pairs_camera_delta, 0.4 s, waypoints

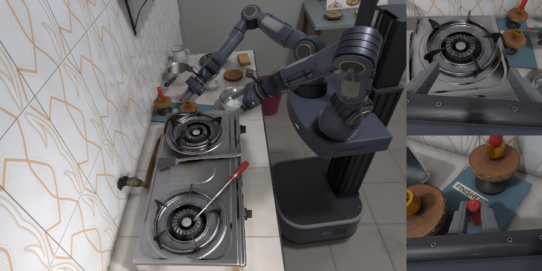R -104 -180 1464, -66 72 18, -45 -58 68, 18. L 113 -118 1128, -73 35 59, 22 -69 69, 106. Base. Camera 932, -11 -72 -69

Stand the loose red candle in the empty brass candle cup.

R: position x=-9 y=-74 z=-78 rotation rx=+0.0 ry=+0.0 rz=+0.1 grip=-18 | L: position x=+0 y=+0 z=+0 | base forward=+0 left=+0 turn_left=+0.0
